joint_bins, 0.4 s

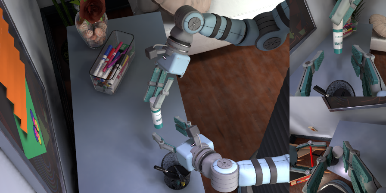R joints 34 1 87 -151 87 -8, 558 -108 935, 49 47 -73, 35 -88 -33, 23. L joints 28 -8 64 55 -63 98, 537 -34 879, 42 -81 -41, -90 -41 -12, 64. Torso joints 368. Camera 619 504 1894, -3 -55 -84, -99 16 -7

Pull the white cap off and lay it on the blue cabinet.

128 128 129 128 128 128 0 153 116 67 136 158 99 135 128
